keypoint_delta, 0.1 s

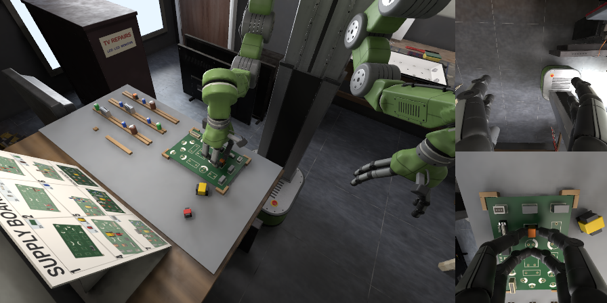R -3 525 420, 0 100 0, -57 0 -82, 16, tips 19 -14 147, 18 17 147, -18 5 143, -18 -6 143. L 438 462 273, 0 100 0, -82 0 57, 126, tips 18 74 147, 18 -74 147, -18 -74 147, -18 74 147. Base. Camera 579, 4 76 65, 100 -5 0

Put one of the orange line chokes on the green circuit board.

R498501501493499489509499513t500520491i500471486m500483491r500517491 L500500500 B500500500
